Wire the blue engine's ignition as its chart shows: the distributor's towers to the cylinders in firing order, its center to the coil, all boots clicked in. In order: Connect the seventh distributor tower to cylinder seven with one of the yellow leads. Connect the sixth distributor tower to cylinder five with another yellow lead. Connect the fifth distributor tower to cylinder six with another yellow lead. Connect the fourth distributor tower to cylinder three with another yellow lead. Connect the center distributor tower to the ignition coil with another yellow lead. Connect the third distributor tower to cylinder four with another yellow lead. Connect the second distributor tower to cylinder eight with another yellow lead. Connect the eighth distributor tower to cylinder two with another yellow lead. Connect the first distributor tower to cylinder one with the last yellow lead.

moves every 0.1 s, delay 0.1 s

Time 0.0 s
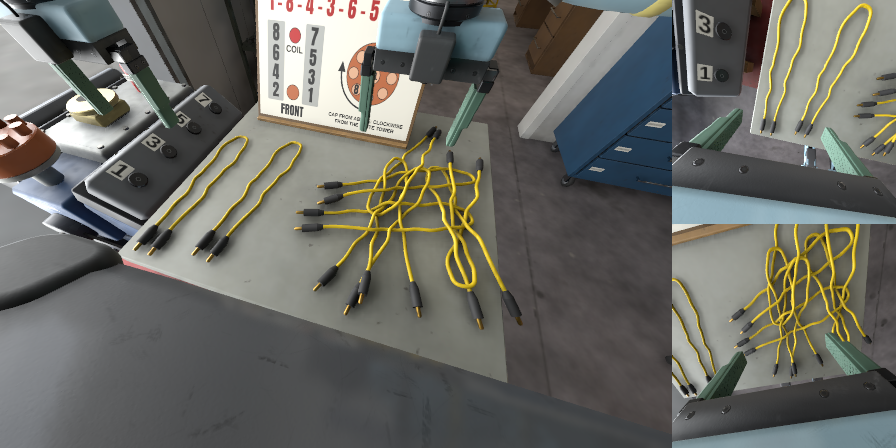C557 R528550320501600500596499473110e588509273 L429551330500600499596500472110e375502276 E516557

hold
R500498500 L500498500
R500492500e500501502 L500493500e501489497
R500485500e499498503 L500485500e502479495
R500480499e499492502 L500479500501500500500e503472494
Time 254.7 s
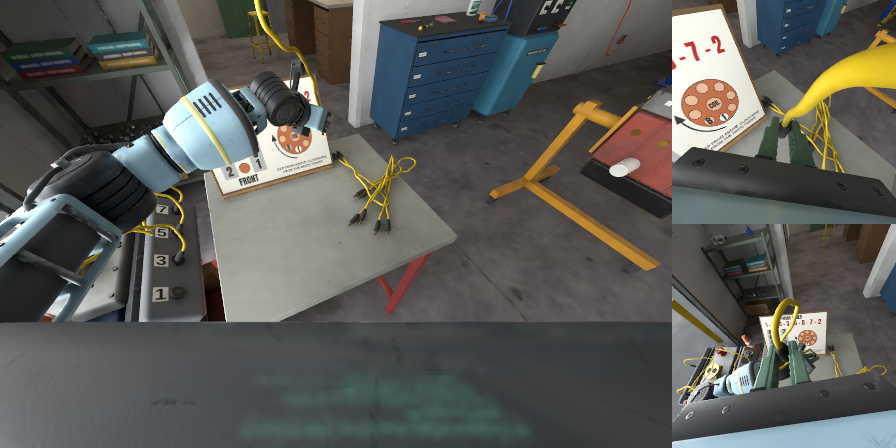C551 R495484355448553567579500561014e585486283 L493580401537560570587503451014e419556307 E500552

R483547485498490498500 L448478506e473488492
R482546485498490498500 L448476506498499500500
R482544484498490498500 L447474506498499500500
R481546484498490498500 L447477506498498500500
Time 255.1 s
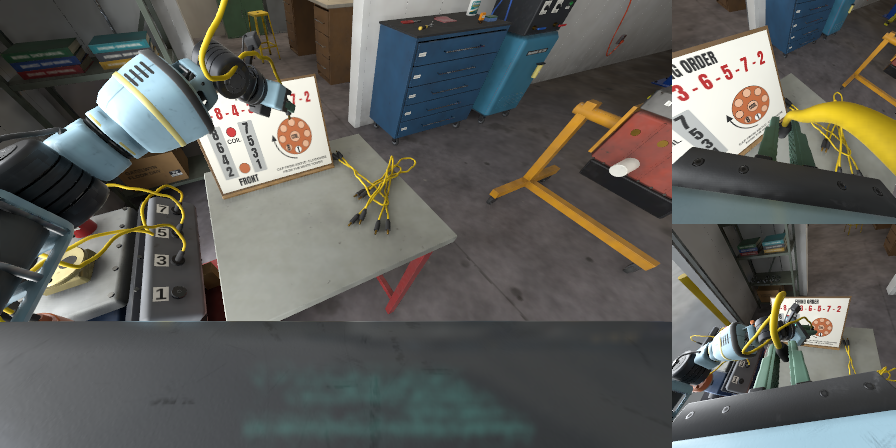C551 R487504348441556557569499572014e589491287 L470570404536562570588502453014e407550304 E500552

R482546484498490498500e500514511 L448477506498498500500
R483545484498490498500e498513511 L448476506498498501500
R483545483499490498500e496515512 L448476506e490485494
R483544483499490498500e494516512 L449475505498499500500e495483495
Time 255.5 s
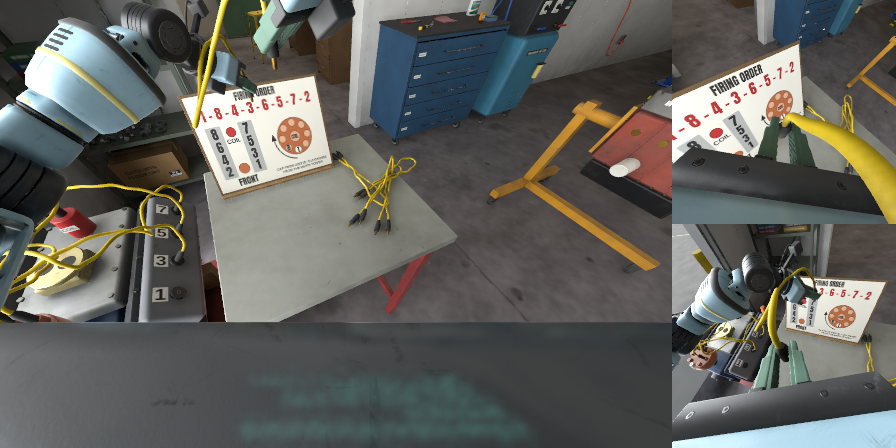C551 R479524340435560546558500582014e589497292 L448559406534565569589501455014e399545300 E500552

R484540485499491498500e492514511 L451474505498498500500e499481497
R486541488498492498500e492516512 L454485505e502486500
R489528490499494499500 L465485505
R494516494500496499500 L478488503500499500500
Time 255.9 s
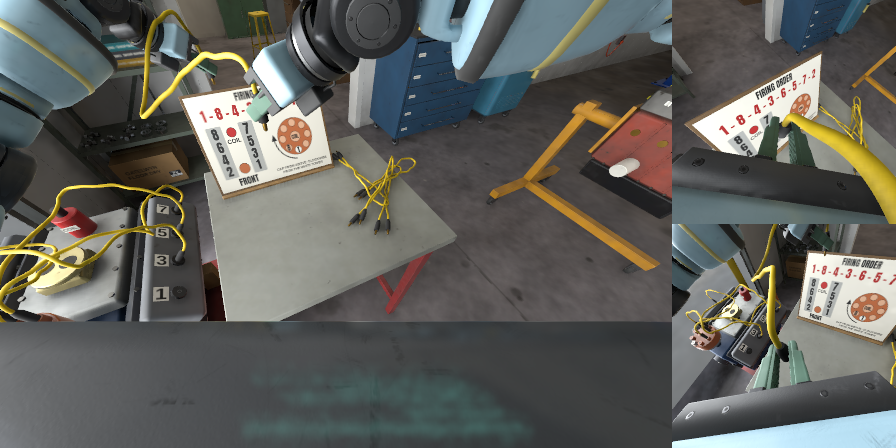C551 R472542335431563536546500589014e586505298 L426551409532566567590500457014e398538300 E500552

R498509496 L491496501
L497498500
R500499500
hold
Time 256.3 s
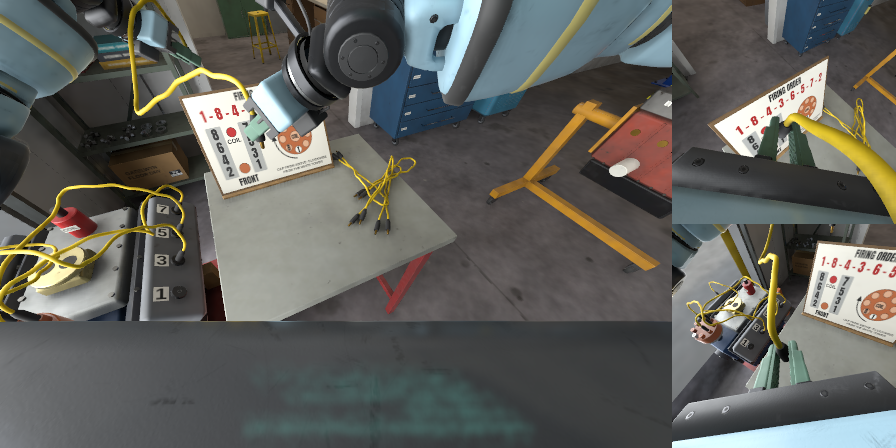C551 R471547333430563533543500590014e585506299 L420547410532566568590501457014e399536300 E500552

hold
hold
hold
B499502500
B497505499
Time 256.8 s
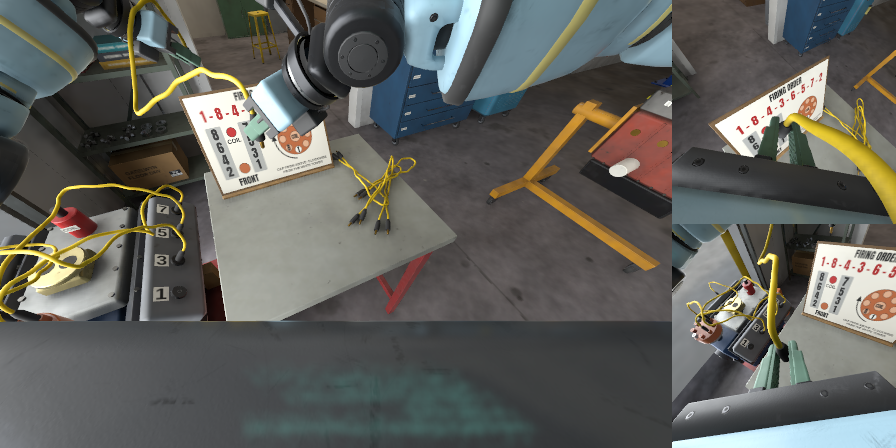C551 R471547333430563533543500590014e585506299 L420547410531566568590501457014e399536300 E500552

B495508498
B494511498
B493513498
B491515497
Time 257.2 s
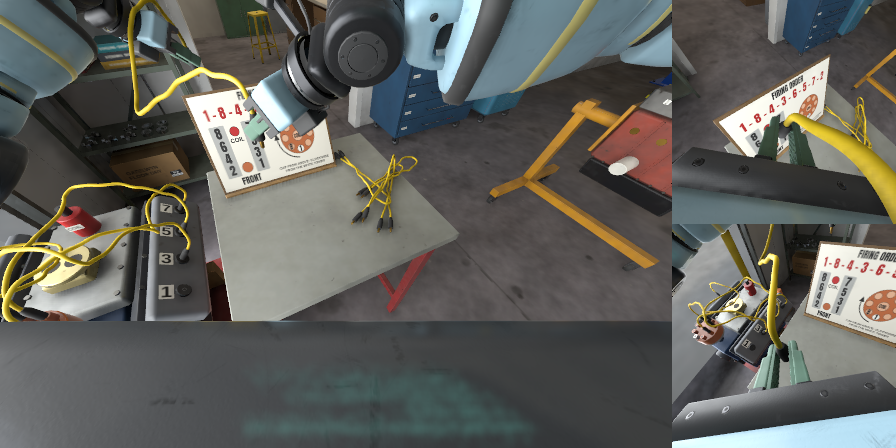C551 R471547333430563533543500590014e585506299 L420547410531566568590501457014e400536300 E500552

L500500500 B490517497
B488520496
B487522496
B486524496
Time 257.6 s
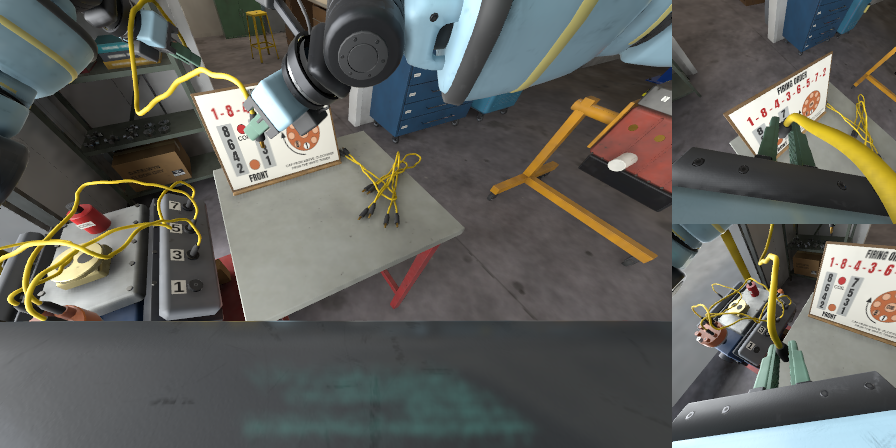C551 R471547333430563533543500590014e585506300 L420547410531566568590501457014e400536300 E500552

B485526495
B484528495
B483530494
B481532494
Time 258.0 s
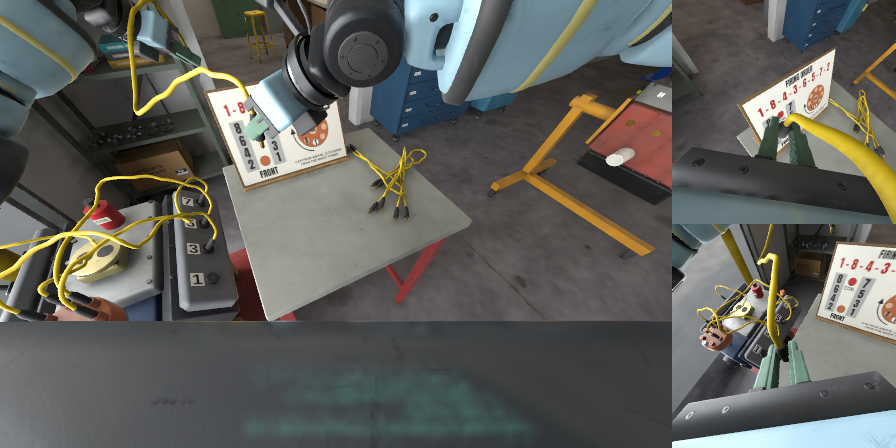C551 R471547333430563533543500590014e586506300 L420547410531566568590501457014e400536301 E500552

B481533494
B480535494
B479536493
B479537493
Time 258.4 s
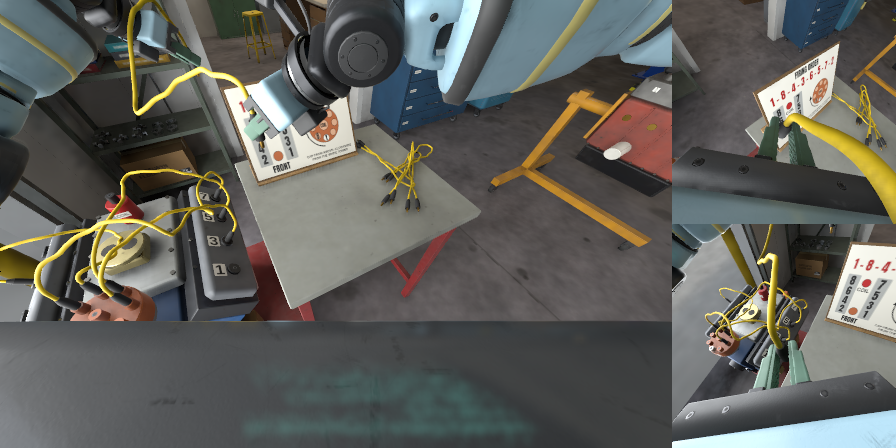C551 R471547333430563533543500590014e586506300 L420547410531566568590501457014e401536301 E500552

B478538493
B477539493
B477540493
B477540493
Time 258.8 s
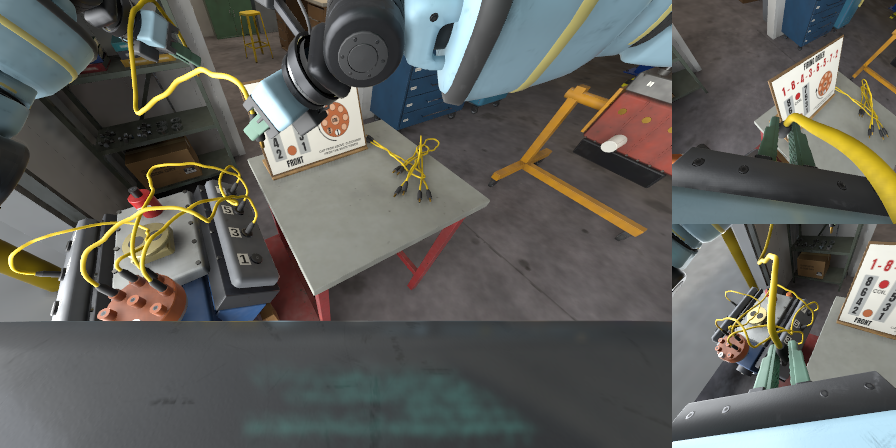C551 R471547333430563533543500590014e587506300 L420547410531566568590501457014e401536301 E500552

B477540492
B477540492
B477540493
B477541493
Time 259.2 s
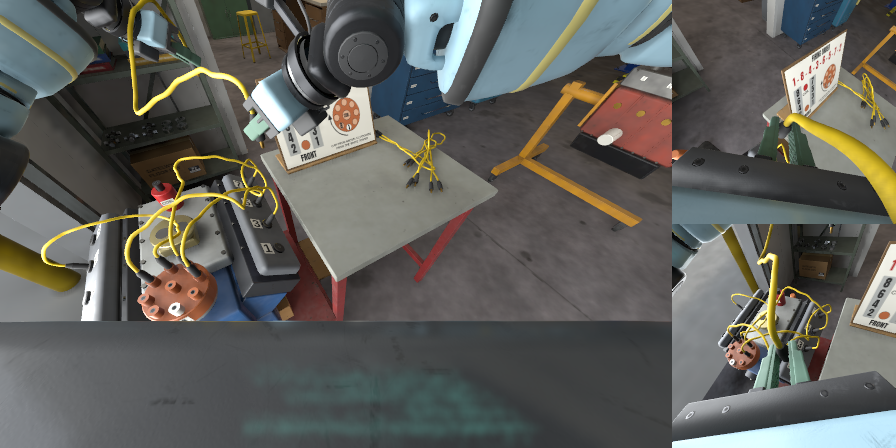C551 R471547333430563533543500590014e587506300 L420547410531566568590501457014e401536301 E500552

B477540492
B477539492
B478539493
B478538493
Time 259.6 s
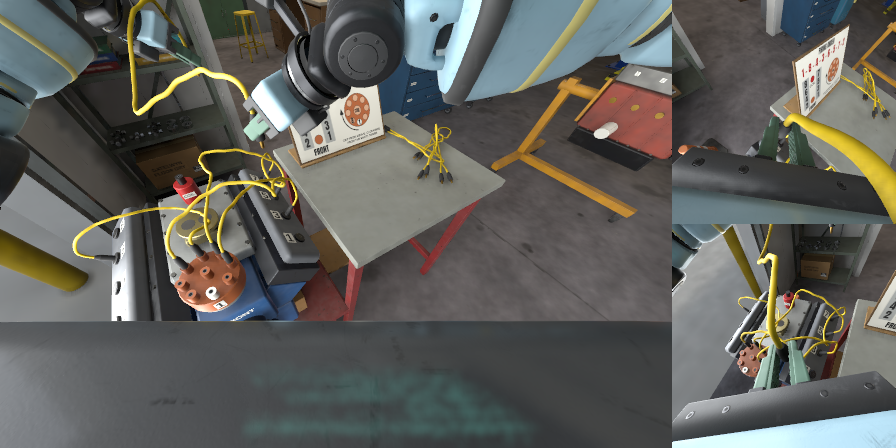C551 R471547333430563533543500590014e587506300 L420547410532566568590501457014e401536301 E500552

B479537493
B479536494
B480534494
B481533494
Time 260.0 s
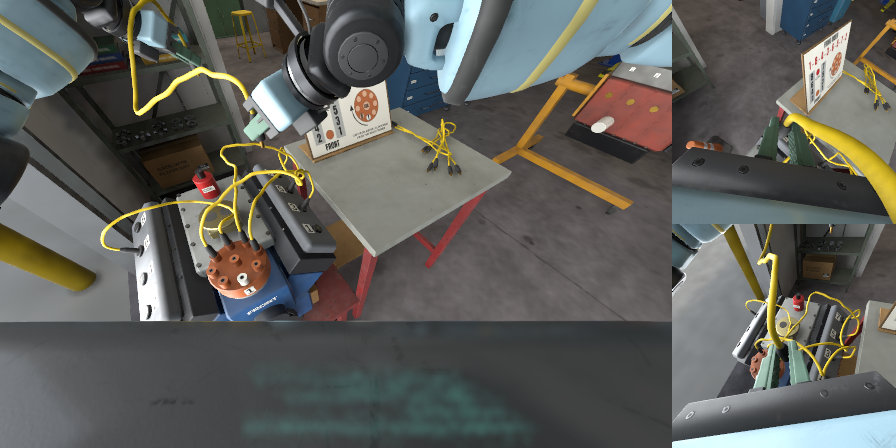C551 R471547333430563533543500590014e587506300 L420547410532566568590501457014e401536301 E500552

B482531494
B483529495
B484528495
B485526495
